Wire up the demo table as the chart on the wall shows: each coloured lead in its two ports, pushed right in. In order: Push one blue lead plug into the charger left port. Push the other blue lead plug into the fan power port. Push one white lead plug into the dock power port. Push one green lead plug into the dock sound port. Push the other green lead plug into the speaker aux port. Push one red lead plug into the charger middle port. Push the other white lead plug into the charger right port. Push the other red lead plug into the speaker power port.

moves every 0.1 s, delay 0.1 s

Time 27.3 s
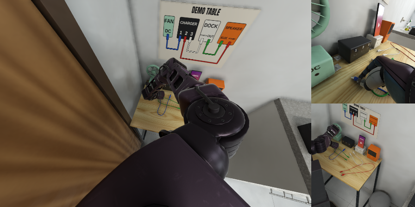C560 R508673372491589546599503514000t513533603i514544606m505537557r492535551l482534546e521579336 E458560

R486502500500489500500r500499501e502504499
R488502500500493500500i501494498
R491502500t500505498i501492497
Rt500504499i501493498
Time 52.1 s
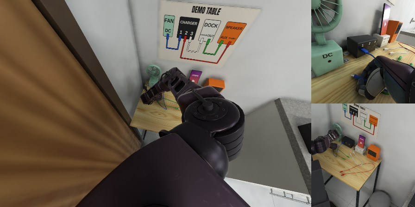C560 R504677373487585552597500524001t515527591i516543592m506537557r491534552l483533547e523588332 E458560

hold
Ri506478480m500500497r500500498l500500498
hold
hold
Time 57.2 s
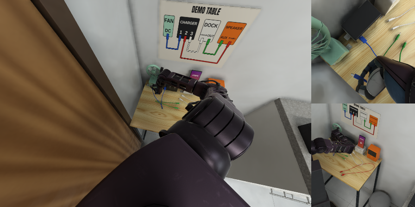C560 R494649368416552515551585494002t515526591i516542593m506538552r492537547l481535543e566591316 E458560

R493468489488492527500t502522486i505480481
R493476491491502527500t503524484i506478479
R493487493494512524500
R494502498499520514500
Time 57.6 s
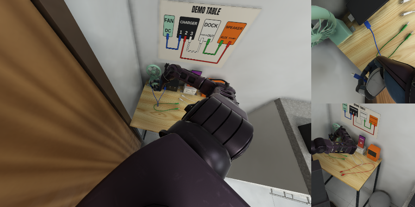C560 R492637364403522503521596484001t515526591i516542593m506538552r492537547l481535543e570591313 E458560

R496516503504526504500
R497527508508528495500t502522486i505480481e498517482
R497534512509527489500t503524484i506478479e486525483
R498539517509525485500e471533483
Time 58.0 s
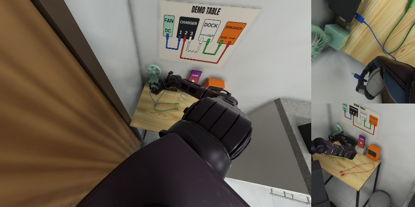C560 R490642366408512537506599484001t515527591i516542593m506538552r492537547l481535543e572598305 E458560

R499542521509523483500
R500541522507518484500
R501537521504512488500
R503528519502507493500
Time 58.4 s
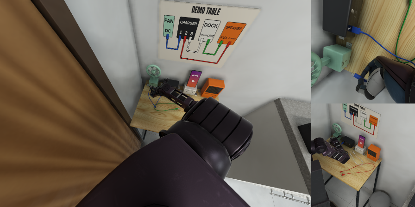C560 R491662377430524567525596492001t516527591i516542593m506538552r492537547l481535543e553613299 E458560

R503518516
R502509510500501498500
hold
Rt502520487i505481483r500500499
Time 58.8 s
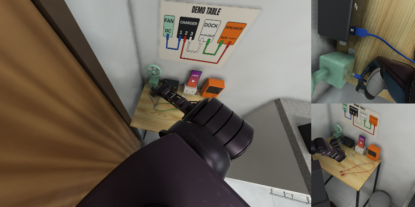C560 R492669383434526570529595492001t516527591i516542593m506538552r492537547l481535543e549613302 E458560

Rt501516491i504484487m500500499l500501499
R500500499t501512493i503487490
R501501501501495500500
R502501503501489499500l501500500
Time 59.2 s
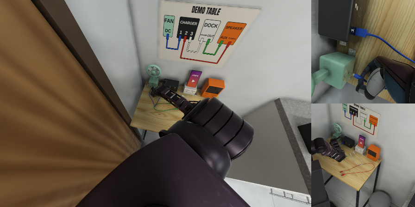C560 R492669383433527570530595492001t516526591i516542593m506538552r492536546l481536542e549612303 E458560

R502500504500489499500
R502500502500493500500m500500501
R500499501500496500500
hold
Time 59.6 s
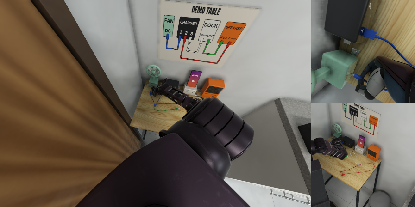C560 R493669384425526561531595497002t516526591i516542593m506538552r492536546l482536542e552609307 E458560

hold
R500500498
hold
R500499499498498500500
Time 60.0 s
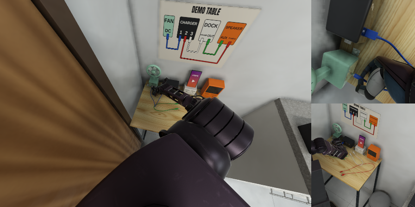C560 R493669384424527560531595497002t516526591i516542593m506538552r492536546l482536542e552609307 E458560

R499499499496496501500
R500499499496497501500
R500499499497498501500
R499499499498499500500
